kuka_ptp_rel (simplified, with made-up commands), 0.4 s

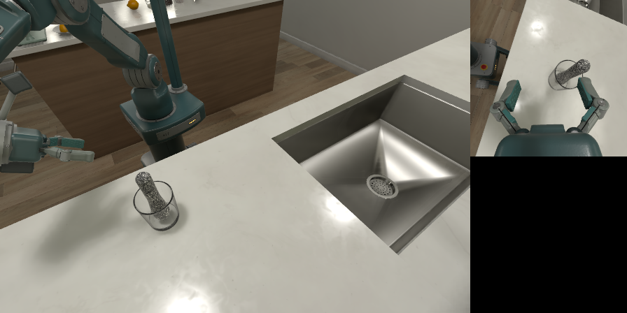R joints 46 34 70 42 109 33, 454 -269 1116, 12 79 -60, 95 7 29, 70. Base. Camera 837 -242 1399, -52 42 -74, 65 76 -2

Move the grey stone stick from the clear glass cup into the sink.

PTP_REL {A1 1.31, A2 2.89, A3 4.09, A4 12.34, A5 -6.71, A6 15.06}
